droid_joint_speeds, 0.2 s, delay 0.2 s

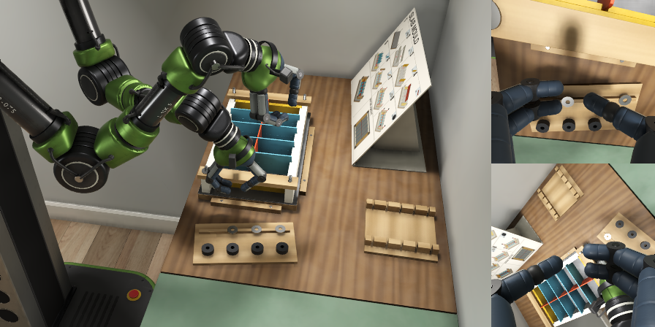R joints -12 26 115 26 -81 142, 655 -53 1198, 45 11 -88, -51 -78 -36, 21, tips 0 -19 130, 12 18 131, -12 19 131. L joints -33 13 95 -25 -75 -143, 543 -24 946, 2 1 -100, 100 8 2, 21, tips 0 19 129, 12 -18 130, -12 -18 130. Torso joints 711. Base. Camera 730 -963 1833, -13 75 -64, 99 17 0

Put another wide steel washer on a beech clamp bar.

[0.00, 0.00, 0.00, 0.00, 0.00, 0.00, 0.84, 0.000, 0.000, 0.000, 0.000, 0.000, 0.000, 0.000, 0.000, 0.000, -0.07, 0.04, -0.29, 0.09, 0.33, -0.14, 0.84, 0.000, 0.000, 0.000, 0.000, 0.000, 0.000, 0.000, 0.000, 0.000, 0.000, 0.000, 0.000, 0.00]
